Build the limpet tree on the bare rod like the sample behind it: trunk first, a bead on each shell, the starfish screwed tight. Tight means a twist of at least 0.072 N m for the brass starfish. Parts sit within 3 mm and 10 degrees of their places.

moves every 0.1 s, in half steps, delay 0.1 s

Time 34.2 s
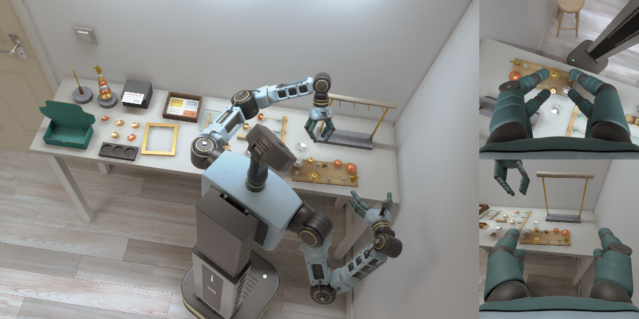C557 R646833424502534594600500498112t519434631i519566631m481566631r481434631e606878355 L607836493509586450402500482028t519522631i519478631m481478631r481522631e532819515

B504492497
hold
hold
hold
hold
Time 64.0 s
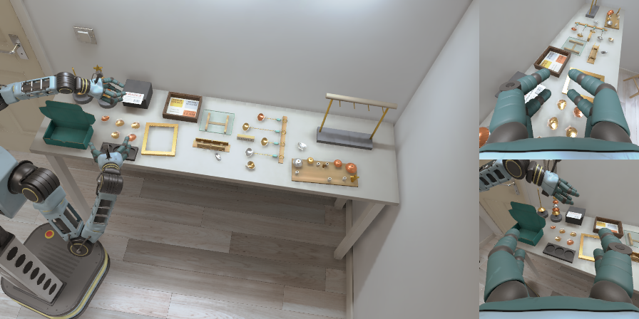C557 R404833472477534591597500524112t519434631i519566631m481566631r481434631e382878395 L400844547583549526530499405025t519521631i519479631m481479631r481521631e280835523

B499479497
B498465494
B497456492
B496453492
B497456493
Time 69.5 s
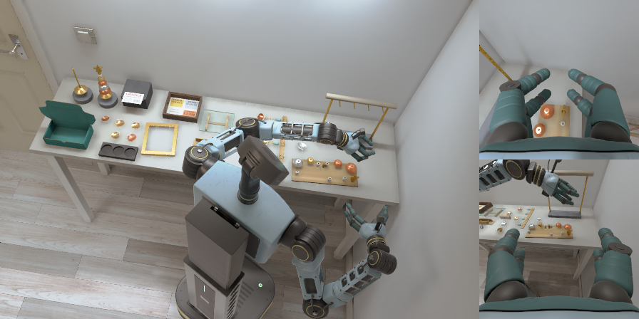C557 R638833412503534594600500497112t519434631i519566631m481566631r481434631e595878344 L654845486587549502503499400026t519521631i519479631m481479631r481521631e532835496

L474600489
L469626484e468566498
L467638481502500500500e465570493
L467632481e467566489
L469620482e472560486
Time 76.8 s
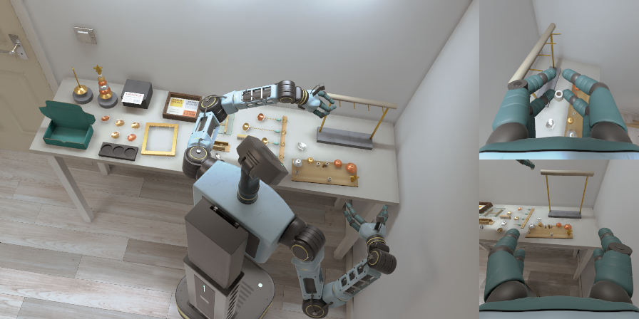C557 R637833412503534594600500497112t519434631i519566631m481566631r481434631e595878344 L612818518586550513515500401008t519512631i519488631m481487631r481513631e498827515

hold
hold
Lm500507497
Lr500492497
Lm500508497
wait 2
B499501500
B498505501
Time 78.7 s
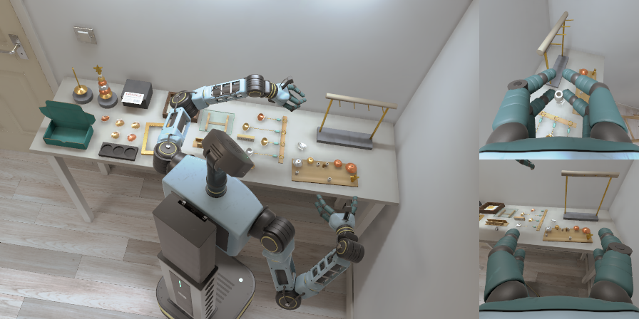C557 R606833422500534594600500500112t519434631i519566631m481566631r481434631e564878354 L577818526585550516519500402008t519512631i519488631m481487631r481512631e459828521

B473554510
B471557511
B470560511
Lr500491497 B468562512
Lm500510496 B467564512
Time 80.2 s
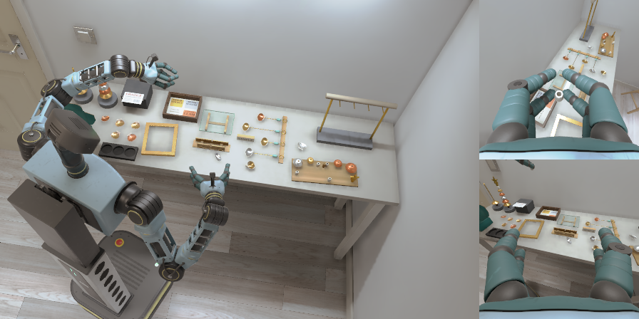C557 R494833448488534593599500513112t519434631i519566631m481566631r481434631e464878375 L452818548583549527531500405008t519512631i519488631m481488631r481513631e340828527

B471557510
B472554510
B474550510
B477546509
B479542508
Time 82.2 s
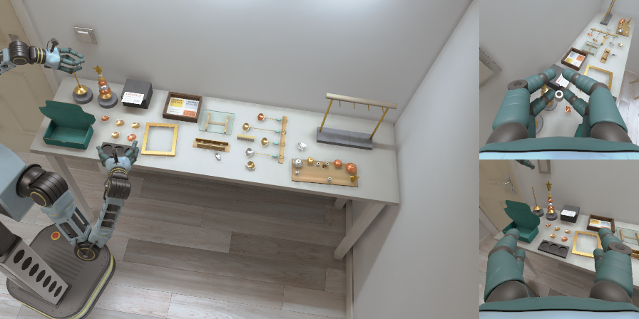C557 R408833469479534592597500522112t519434631i519566631m481566631r481434631e387878392 L357818565580549535540500408008t519512631i519488631m481488631r481512631e248828532

B501518503
hold
hold
hold
hold
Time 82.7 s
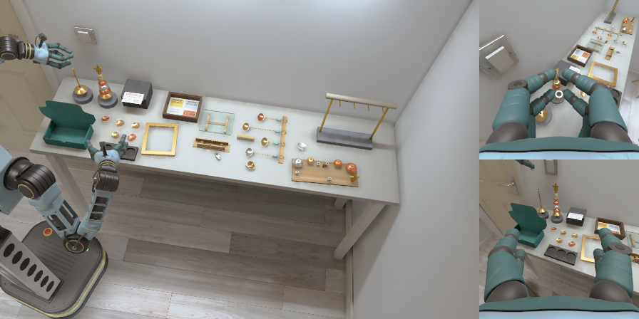C557 R401833474478534592597500523112t519434631i519566631m481566631r481434631e379878397 L349818568579550535541500409008t519512631i519488631m481488631r481512631e239827536

Lr500488495
hold
hold
hold
L495512507
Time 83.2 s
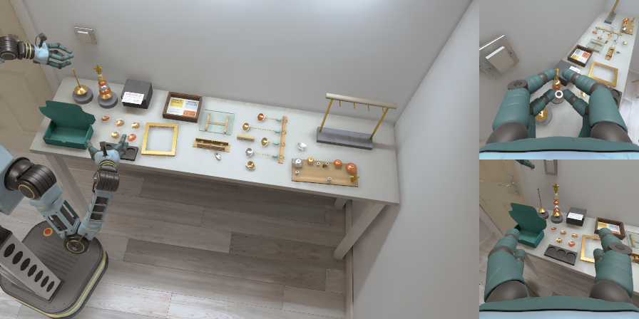C557 R401833474478534592597500523112t519434631i519566631m481566631r481434631e379878397 L349818569579550535541500409008t519512631i519488631m481488631r481512631e239828536

L488528522500498500500
L479554543500496500500
L475572556500494500500
L474580560500492500500
L474576558
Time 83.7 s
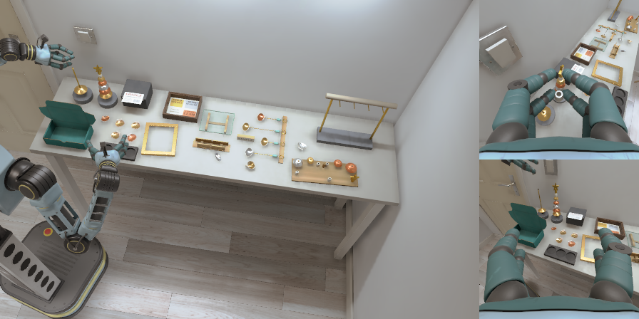C557 R401833474478534592597500523112t519434631i519566631m481566631r481434631e379878397 L347825574579550536542500409008t519512631i519488631m481488631r481512631e237831535

L476564548502496498500m500512495
L479554543
L482546537
L486538532500498500500
L490524520
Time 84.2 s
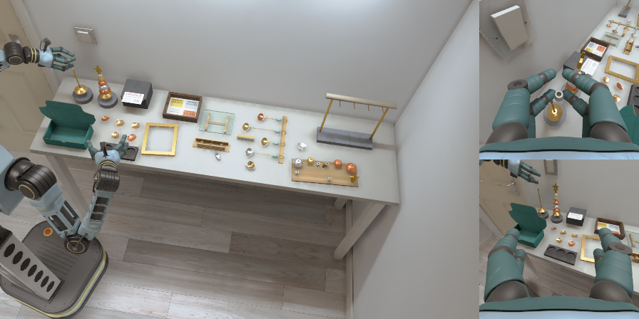C557 R401833474478534592597500523112t519434631i519566631m481566631r481434631e379878397 L343837584578549539544500410008t519512631i519488631m481488631r481512631e234837534

hold
hold
L496500499
hold
hold
hold
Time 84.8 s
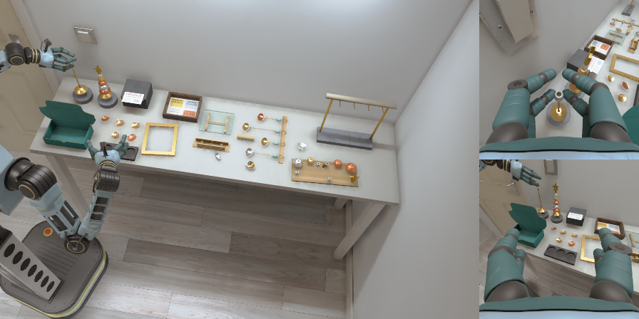C557 R401833474478534592597500523112t519434631i519566631m481566631r481434631e379878397 L341841587578549539545500411008t519512631i519488631m481488631r481512631e233838533

L500504500
L502510500
L502514500
L502518500
L500522498e498502500
L498528498
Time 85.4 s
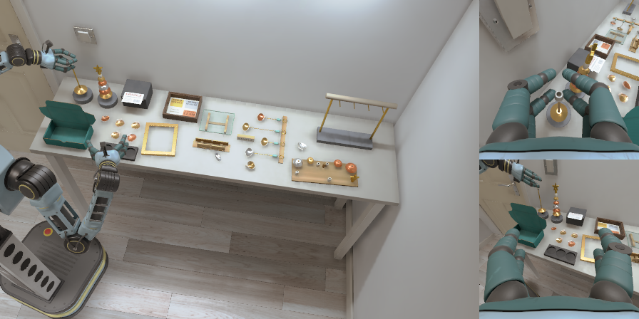C557 R401833474478534592597500523112t519434631i519566631m481566631r481434631e379878397 L342844587578549539545500411008t519512631i519488631m481488631r481512631e234839533

L498540498
L496554497
L498566500r500488495
L496574499
L498574500
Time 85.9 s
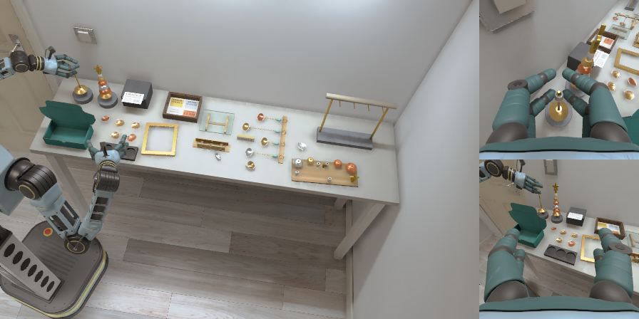C557 R401833474478534592597500523112t519434631i519566631m481566631r481434631e379878397 L342853587578549539545500411008t519512631i519488631m481488631r481512631e232841532

L498574498
L498574498
L498574498
L498566498
L496558497
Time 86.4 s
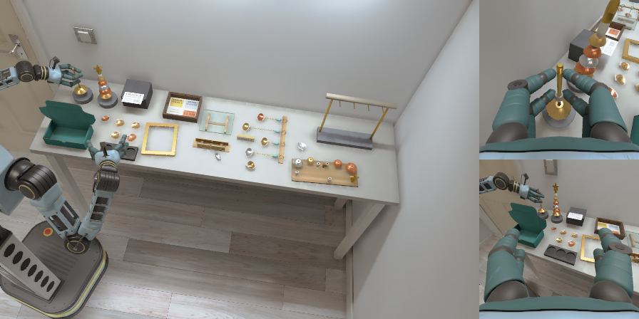C557 R401833474478534592597500523112t519434631i519566631m481566631r481434631e379878397 L342867587578549539545500411008t519512631i519488631m481488631r481512631e232847529

L498542498e501510494
L498532498t500506500i500494500m500506496r500494496
Lt500510500i500490500m500501497r500499497
Lm500499497r500501497
Lm500498498r500502498
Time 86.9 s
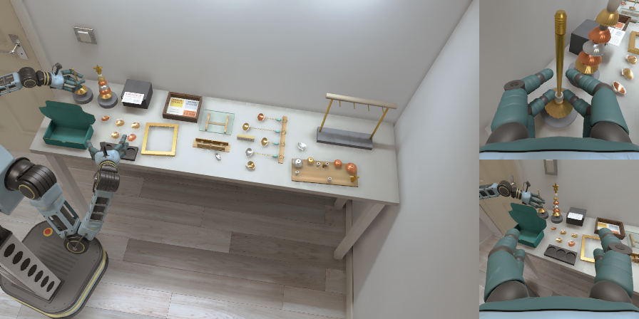C557 R401833474478534592597500523112t519434631i519566631m481566631r481434631e379877397 L342875587578549539545500411021t519519631i519482631m481487630r481513630e232850528

Li500498500m500497499r500503499
Lm500496500r500504500
Lm500495502r500505502
Lm500495502r500505502
Lm500496502r500504502
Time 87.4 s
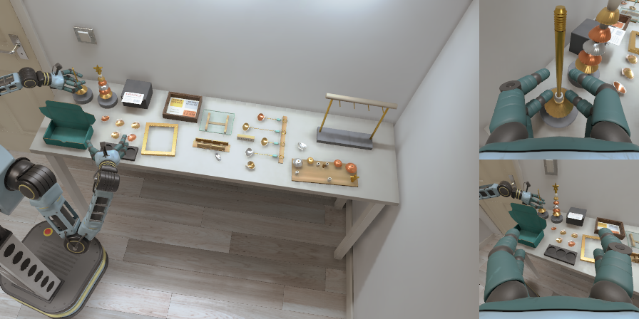C557 R401833474478534592597500523112t519434631i519566631m481566631r481434631e379877397 L342875587578549539545500411027t519522631i519479631m481481630r481519630e232850528

hold
hold
L483496493
L469492484
L447486471
L436478461t500506500i500494500m500494500r500506500
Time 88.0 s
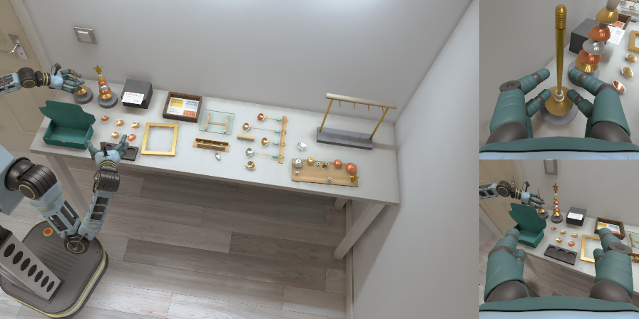C557 R401833474478534592597500523112t519434631i519566631m481566631r481434631e379877397 L340875586578549539545500411027t519522631i519479631m481479631r481521631e230850528

L446462455500498500500t500516500i500483500m500483500r500517500
L467444449
L499418443500496500500
L523398437500494502500e509480514
L538384432e530474524
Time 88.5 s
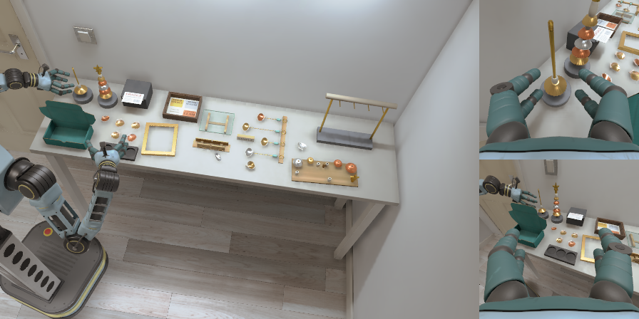C557 R401833474478534592597500523112t519434631i519566631m481566631r481434631e379877397 L333865577577549541547500412058t519537631i519463631m481463631r481536631e221848525

L548380430e545468531
L559386426500504500500e561470532
L572396425500512500500
L588412426500524498500
L600428426500534498500
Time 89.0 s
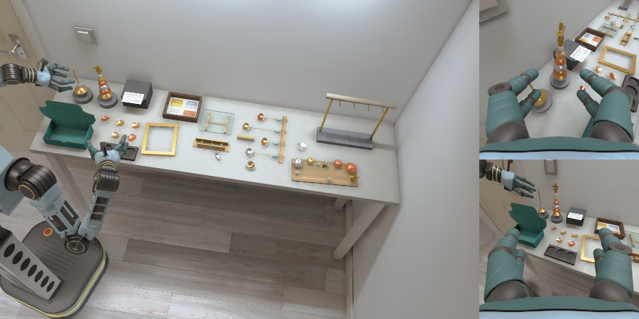C557 R401833474478534592597500523112t519434631i519566631m481566631r481434631e379878397 L342845565576550541547500412060t519538631i519462631m481462631r481538631e229843530

L610446426500540500500
L615462425500542502500
L619482424498542508500e611470506
L619498422497540514500e615466498
L613514424497536518500e616466490
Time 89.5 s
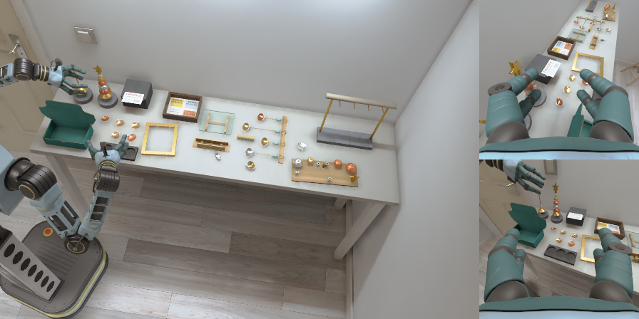C557 R401833474478534592597500523112t519434631i519566631m481566631r481434631e379877397 L366835549583552518521500402060t519538631i519462631m481462631r481538631e253837534

L601522430498532518500e607472482
L581524443499524516500e587478481
L557518458500518512500
L531512476
L513504488
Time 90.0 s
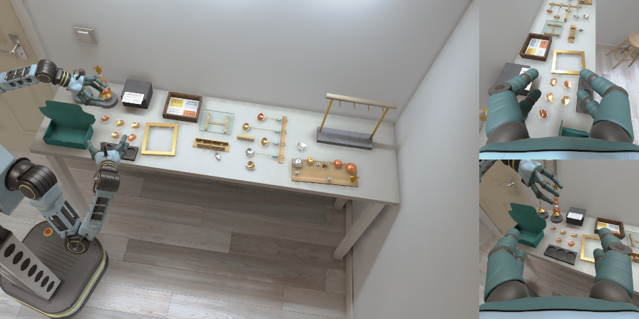C557 R401833474478534592597500523112t519434631i519566631m481566631r481434631e379878397 L383839537579561503504500400060t519538631i519462631m481462631r481538631e268833531

L503502495
hold
hold
hold
B499496500
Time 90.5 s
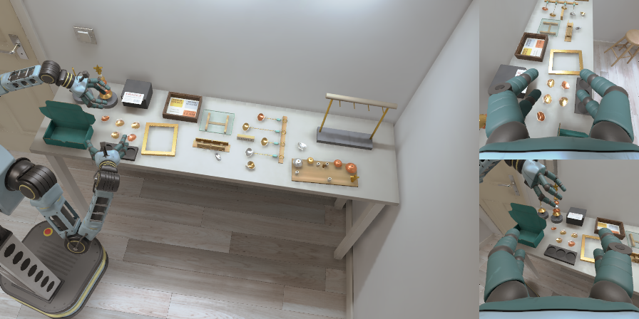C557 R401833474478534592597500523112t519434631i519566631m481566631r481434631e379878397 L385840536578562501501500400060t519538631i519462631m481462631r481538631e270832531

B496486498
B492473496
B488461494
B486453494
B485450493
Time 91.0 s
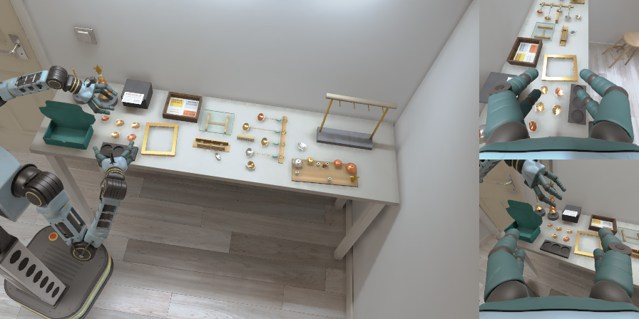C557 R414833462479534592598500522112t519434631i519566631m481566631r481434631e391878386 L399840524578562500500500400060t519538631i519462631m481462631r481538631e284832521

B486453493
B488461494
B492473497
B496487499
B500495499
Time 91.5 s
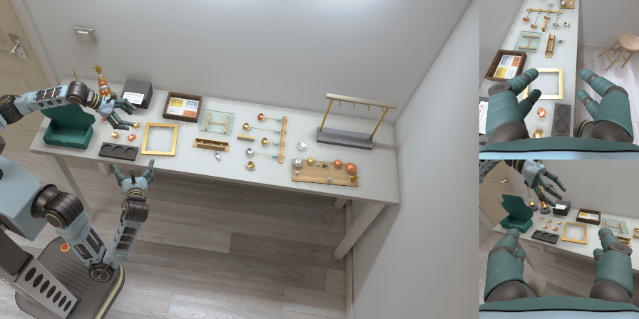C557 R430833448481533592598500520112t519434631i519566631m481566631r481434631e404878373 L416840510578562499498501400060t519538631i519462631m481462631r481538631e299832510

B504495499
B507490498
B509485497
B512479496
B515474496
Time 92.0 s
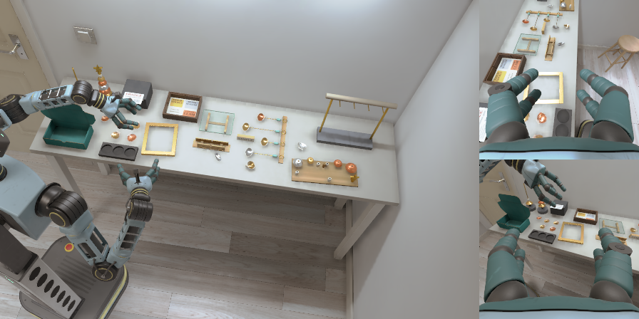C557 R435833448482534592598500520112t519434631i519566631m481566631r481434631e409878373 L421840511578562498498500400060t519538631i519462631m481462631r481538631e305832510

B517470495
B519467494
B522462494
B525458493
B527454492
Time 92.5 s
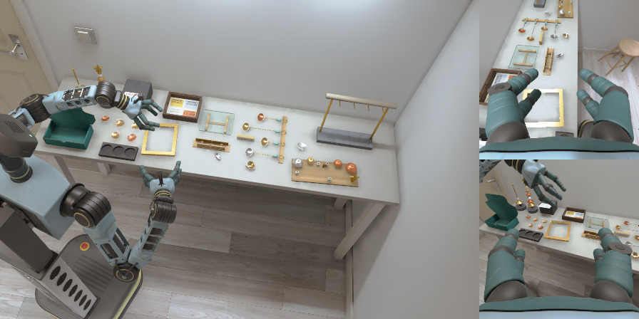C557 R456833448483534593598500518112t519434631i519566631m481566631r481434631e427878373 L444839511578562497496500400060t519538631i519462631m481462631r481538631e326832512

B528451491
B530448491
B532445491
B533443490
B534440489
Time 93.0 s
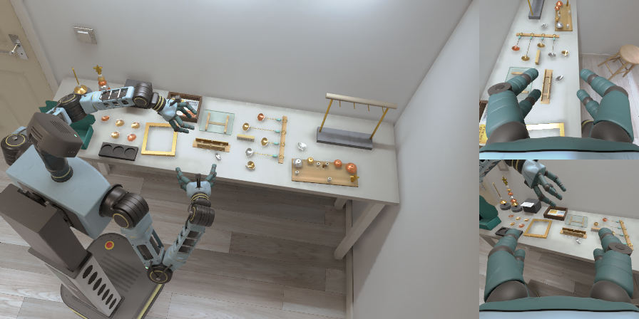C557 R493833446487534593599500514112t519434631i519566631m481566631r481434631e464878372 L483840509578562494492500400060t519538631i519462631m481462631r481538631e369832515

B535438489
B537437489
B537436489
B538435489
B538435489
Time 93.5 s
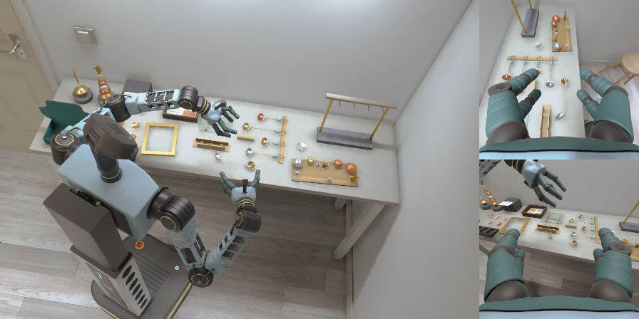C557 R530833442490534594599500510112t519434631i519566631m481566631r481434631e494878370 L522840506578562491488500401060t519538631i519462631m481462631r481538631e403832516

B538435489
B537435489
B537435489
B536436489
B535438489
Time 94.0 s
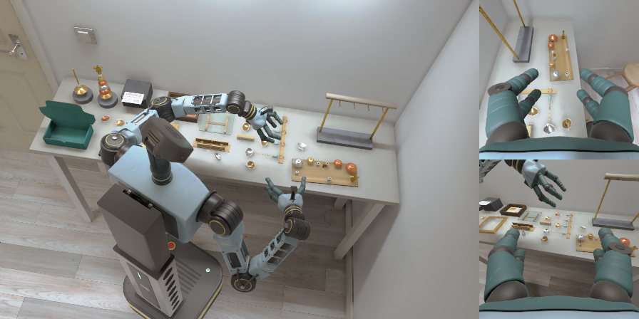C557 R575833436495534594600500506112t519434631i519566631m481566631r481434631e540878365 L570840500577562487484500401060t519538631i519462631m481462631r481538631e456832515

B535440489
B534442490
B532445491
B530448491
B529451491
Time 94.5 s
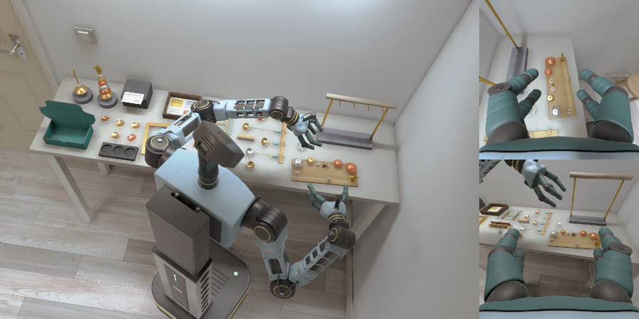C557 R608833431498534594600500502112t519434631i519566631m481566631r481434631e567878361 L605840495577562485480500402060t519538631i519462631m481462631r481538631e488832514

B527454492
B524457493
B522461493
B520466494
B518470495
